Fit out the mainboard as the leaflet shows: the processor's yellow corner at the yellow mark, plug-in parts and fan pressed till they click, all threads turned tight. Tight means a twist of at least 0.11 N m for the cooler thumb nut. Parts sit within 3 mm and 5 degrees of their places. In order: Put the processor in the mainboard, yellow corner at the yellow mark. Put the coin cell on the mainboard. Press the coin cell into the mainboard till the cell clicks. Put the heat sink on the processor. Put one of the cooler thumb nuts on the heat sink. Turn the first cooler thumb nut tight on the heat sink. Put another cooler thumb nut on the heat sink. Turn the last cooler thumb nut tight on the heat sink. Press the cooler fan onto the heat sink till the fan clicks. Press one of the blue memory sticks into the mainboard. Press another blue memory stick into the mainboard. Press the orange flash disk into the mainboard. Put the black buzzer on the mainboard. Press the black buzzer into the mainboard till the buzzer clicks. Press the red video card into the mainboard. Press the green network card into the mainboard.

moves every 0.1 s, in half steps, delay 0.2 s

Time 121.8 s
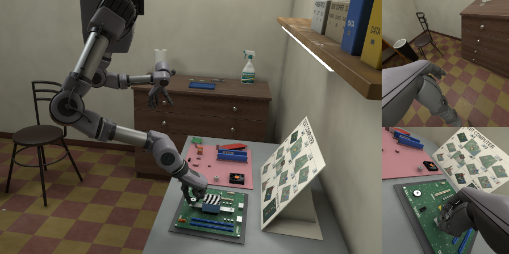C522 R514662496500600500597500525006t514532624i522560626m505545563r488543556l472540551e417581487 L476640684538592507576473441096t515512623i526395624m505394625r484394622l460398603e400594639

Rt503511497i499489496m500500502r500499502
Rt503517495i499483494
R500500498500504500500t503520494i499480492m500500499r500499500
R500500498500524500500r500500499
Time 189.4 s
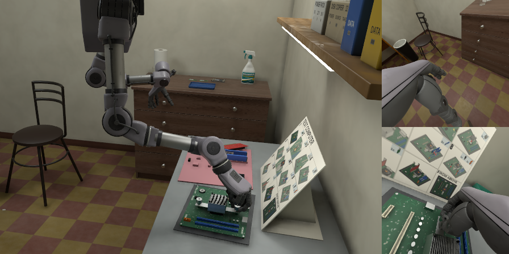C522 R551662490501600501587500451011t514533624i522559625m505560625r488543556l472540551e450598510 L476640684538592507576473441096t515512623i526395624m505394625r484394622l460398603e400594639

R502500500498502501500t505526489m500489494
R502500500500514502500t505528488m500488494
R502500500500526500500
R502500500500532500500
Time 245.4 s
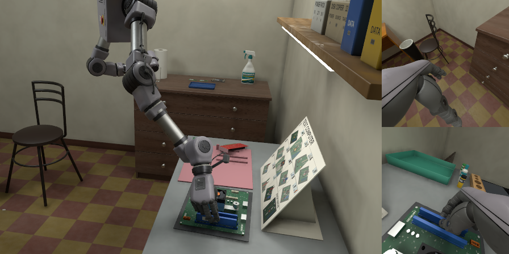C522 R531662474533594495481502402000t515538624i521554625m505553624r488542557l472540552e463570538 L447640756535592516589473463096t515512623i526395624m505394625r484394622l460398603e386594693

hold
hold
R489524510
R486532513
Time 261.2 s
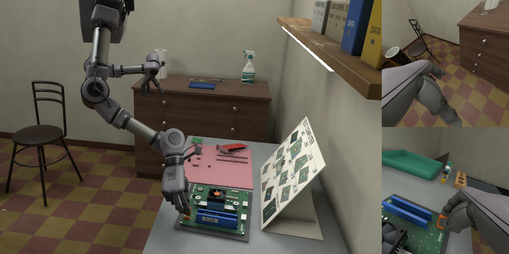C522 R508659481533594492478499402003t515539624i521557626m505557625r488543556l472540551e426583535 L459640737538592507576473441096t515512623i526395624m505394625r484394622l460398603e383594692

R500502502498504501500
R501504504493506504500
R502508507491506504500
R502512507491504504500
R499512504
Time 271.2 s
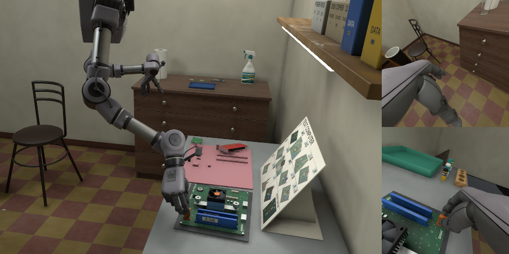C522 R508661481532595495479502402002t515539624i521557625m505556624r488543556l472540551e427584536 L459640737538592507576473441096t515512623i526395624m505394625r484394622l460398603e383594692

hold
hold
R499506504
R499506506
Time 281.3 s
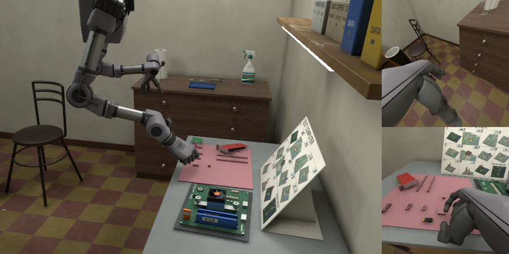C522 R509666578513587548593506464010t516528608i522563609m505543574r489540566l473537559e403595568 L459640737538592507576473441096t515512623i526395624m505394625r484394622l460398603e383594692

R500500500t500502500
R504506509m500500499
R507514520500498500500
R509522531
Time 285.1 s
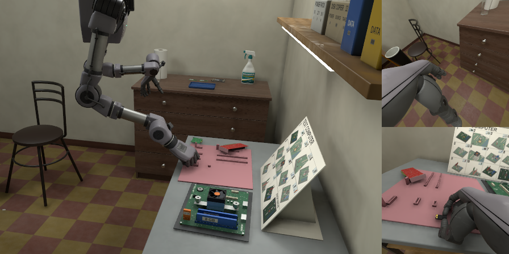C522 R512674586517590541593499464002t516533608i522555611m505544574r489540566l473537559e407598581 L459640737538592507576473441096t515512623i526395624m505394625r484394622l460398603e383594692

Rt500505499i500495498m500500497r500500497l500500497
Ri500496499m500500497r500500497
Rt499504499m500500497r500500497l500500498
Rm500500497r500500497l500500498
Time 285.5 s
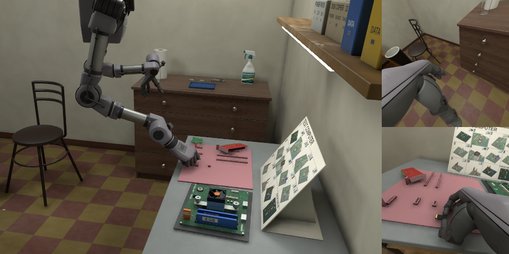C522 R512674586517590541593499464001t517533607i522554609m505544571r489540563l473538557e407598581 L459640737538592507576473441096t515512623i526395624m505394625r484394622l460398603e383594692

Rm500500497r500500497l500500498
hold
R498500500m500500497r500501498l500501498
R498498500
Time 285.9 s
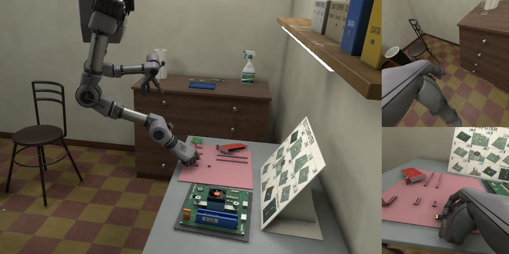C522 R512674586517590541593499464001t516533607i522554610m505544567r489540559l473538554e407598581 L459640737538592507576473441096t515512623i526395624m505394625r484394622l460398603e383594692

R498494500r500502499
R500490500t501503500i500498499r500501500l500501500
R500486500m500500502r500500501
R500482500t501503499r500500502l500500501
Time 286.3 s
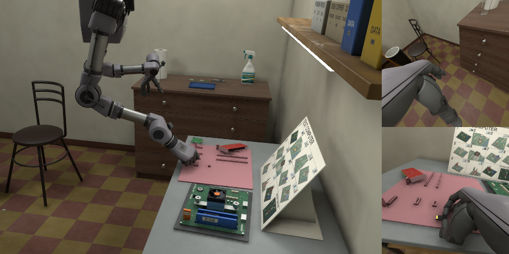C522 R511673586517590541593499464001t515533608i522554610m505544565r488541557l473538553e406598581 L459640737538592507576473441096t515512623i526395624m505394625r484394622l460398603e383594692

R500480500m500500502
R500480500
R500488500
hold
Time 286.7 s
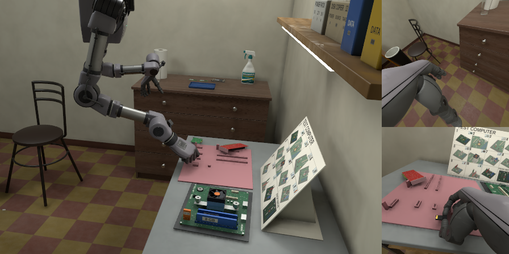C522 R511669586517590541593499464001t515533608i522555610m505544567r488542559l473539554e405597580 L459640737538592507576473441096t515512623i526395624m505394625r484394622l460398603e383594692

hold
hold
R502492482491502502500
R504482460478502505500
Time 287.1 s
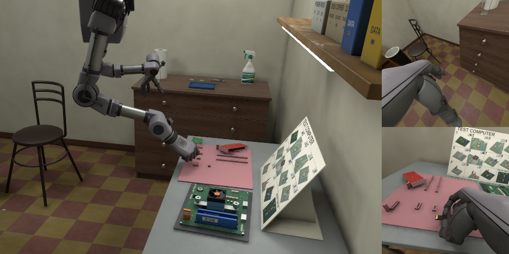C522 R511668586517590541593499464001t515533608i522555610m505544567r488542559l473539554e404597580 L459640737538592507576473441096t515512623i526395624m505394625r484394622l460398603e383594692

R508468428463504509500
R510458402449506514500
R512456387441508514500
R512456379437508513500
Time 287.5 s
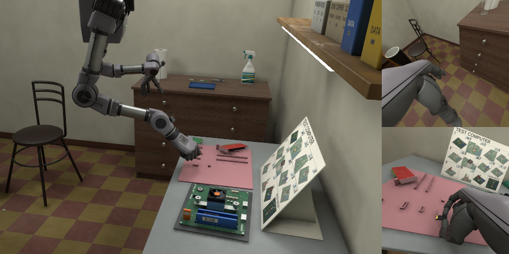C522 R512663572512598519592496462001t515533608i522555610m505544567r488542559l473539554e405597576 L459640737538592507576473441096t515512623i526395624m505394625r484394622l460398603e383594692

R512462379437506513500t501504498i500497498l500500501
R512464379434506514500t501505498i499496498
R512468377434508514500i500495498m500500499r500500499l500500499
R512472379435508513500m500500498l500501498
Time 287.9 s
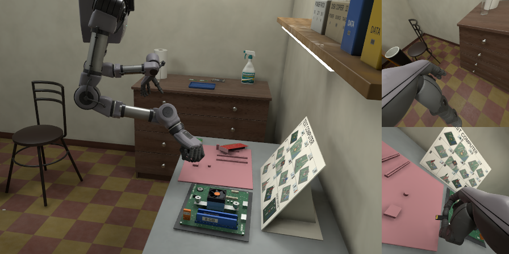C522 R514654545502597474591488461001t516533608i522555610m505544567r488542559l473539554e411597567 L459640737538592506576473441096t515512623i526395624m505394625r484394622l460398603e383594692

R510476377435506513500
R509482389439506512500r500500499
R507488413453504507500m500500499
R506494444468502504500
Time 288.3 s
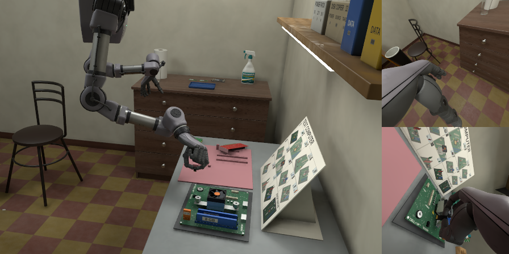C522 R516649519492576436591479464001t515533608i521554610m505544565r488542558l472540552e419596560 L459640737538592506576473441096t515512623i526395624m505394625r484394622l460398603e383594692

R501498471i500496498
Rt502503499i500497499m500500501
Rm500500502r500500501l500499501
Rr500500502l500499502
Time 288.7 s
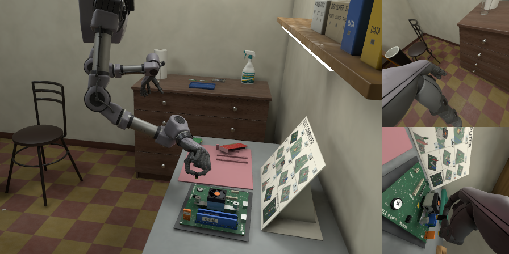C522 R516647511490566426591476466001t516533608i521554610m505544565r488542558l472540552e422595558 L459640737538592507576473441096t515512623i526395624m505394625r484394622l460398603e383594692

R500502502498500500500i500497498m500500502
R500510500493500502500
R502522500487500503500
R501540502476498504500
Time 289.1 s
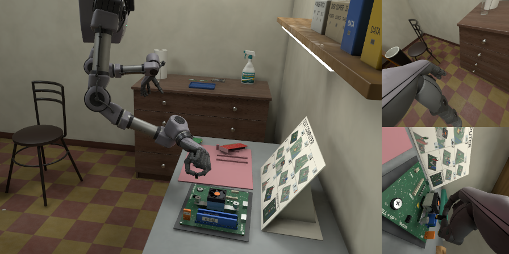C522 R516648511489565424591476466001t517533609i521554610m505544567r488542560l473539554e422596558 L459640737538592507576473441096t515512623i526395624m505394625r484394622l460398603e383594692

R501554504467496508500
R501562504467494508500
R501556504474494506500
R500544502484496504500
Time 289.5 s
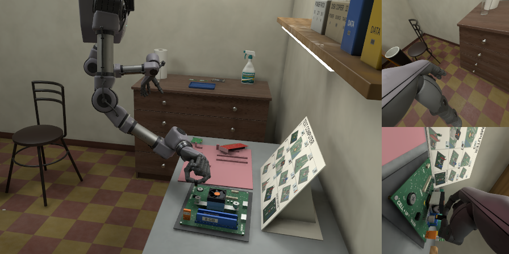C522 R517657511488548413593474473001t517533608i522554610m505544567r488542560l473539554e430598564 L459640737538592507576473441096t515512623i526395624m505394625r484394622l460398603e383594692

R500526502t500504498
R500510500t500505498i500496498
Rt500504498i500497498
hold
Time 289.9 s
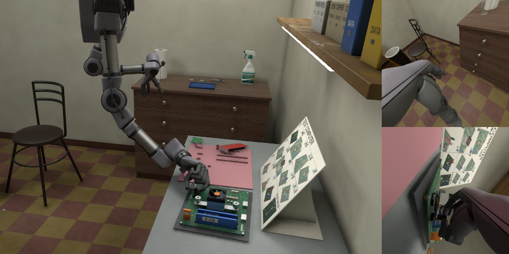C522 R517663512489541410594474477001t516533608i522554610m505544567r488542560l473539554e435598566 L459640737538592507576473441096t515512623i526395624m505394625r484394622l460398603e383594692

hold
R500504498500498502500
R500506498499496506500
R500506500
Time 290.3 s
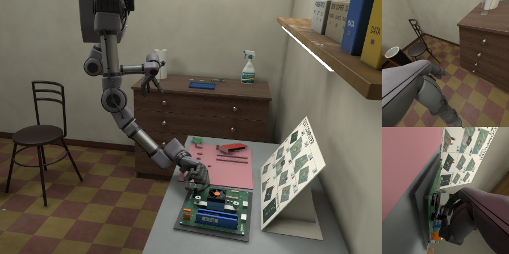C522 R517663511489542410594475477001t516533608i522555610m505544567r488542560l473539554e435598566 L459640737538592507576473441096t515512623i526395624m505394625r484394622l460398603e383594692

R500504500
R500504500
hold
hold
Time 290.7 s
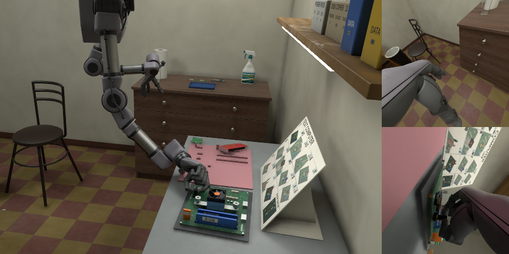C522 R517664511490541409595477479001t516533608i522555610m505544567r488542560l473539554e436598566 L459640737538592507576473441096t515512623i526395624m505394625r484394622l460398603e383594692

hold
R500502500
R500504500
hold
hold
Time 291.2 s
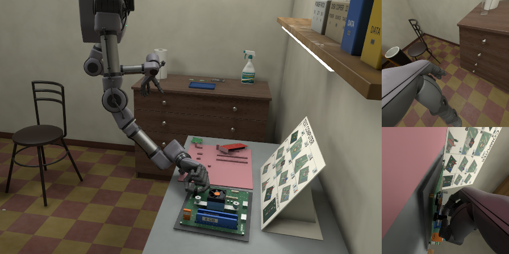C522 R517665511490541409595477479001t516533608i522555610m505544567r488542560l473539554e436598566 L459640737538592507576473441096t515512623i526395624m505394625r484394622l460398603e383594692

hold
Rt501502499i500498499
Rt500499500i500499500
Ri500501500
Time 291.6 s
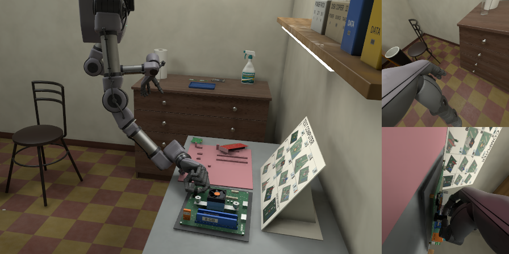C522 R517665511490541409595477479001t516533608i522555610m505544567r488542560l473539554e436598566 L459640737538592507576473441096t515512623i526395624m505394625r484394622l460398603e383594692

Rt500499500
Rt500499500i500502500
Rt500498500i500502500
Rt500495500i500505500
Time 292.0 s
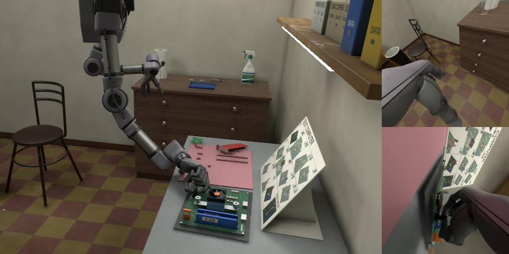C522 R517665511490541409595477479003t515532608i522556610m505544567r488542560l473539554e436598566 L459640737538592507576473441096t515512623i526395624m505394625r484394622l460398603e383594692

Rt500496500i501507499m500500503r500499503l500499502
Rt500499500m500499505r500499505l500499504
Rt500502500i500503500m500499505r500499505
R500498500t500502500m500500504l500500503
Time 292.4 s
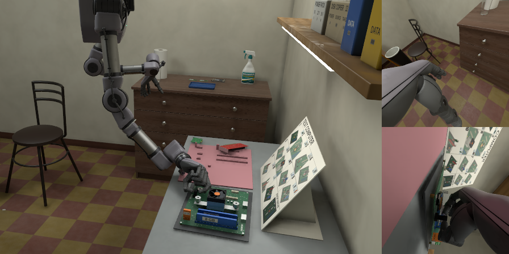C522 R517665511490541409595477479010t515528608i522563609m505544570r489541562l473538556e436598566 L459640737538592507576473441096t515512623i526395624m505394625r484394622l460398603e383594692

R500494500
R500486500r500500501
R498480500
R490482500
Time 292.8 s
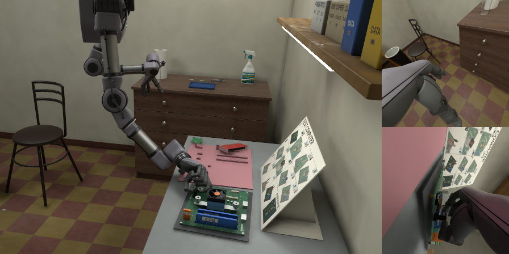C522 R517664511490541409595477479009t516530608i522563610m505544574r489540565l473538559e435598566 L459640737538592507576473441096t515512623i526395624m505394625r484394622l460398603e383594692

R476490498
R474500498
R482506498
R494508499
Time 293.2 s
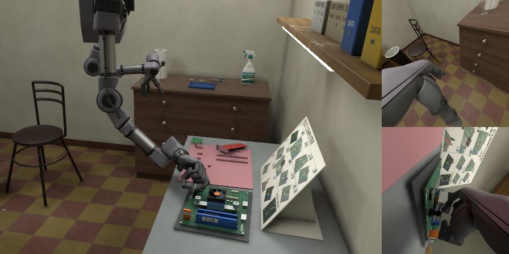C522 R513662511490541409595477479009t515530608i522563610m505544574r489540566l473538559e430598565 L459640737538592507576473441096t515512623i526395624m505394625r484394622l460398603e383594692

R498510501
R497512503
R495514505502500500500
R495514505i500499500
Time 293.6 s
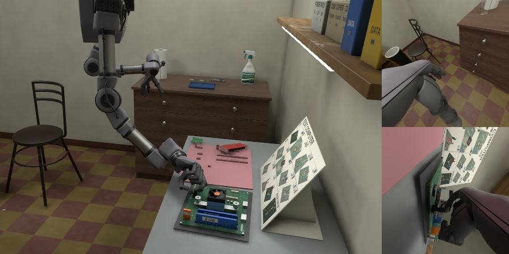C522 R512662511490540409595476479009t515530608i522563610m505544574r489540566l473538559e430598565 L459640737538592506576473441096t515512623i526395624m505394625r484394622l460398603e383594692

hold
hold
hold
R495502503
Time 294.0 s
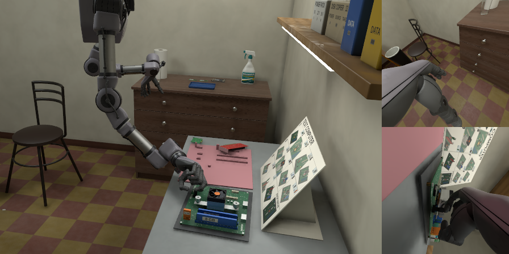C522 R512663511490541409595475479009t516530608i522563609m505544574r489540566l473538559e430598565 L459640737538592506576473441096t515512623i526395624m505394625r484394622l460398603e383594692

R498492501
R500490500
hold
hold
hold
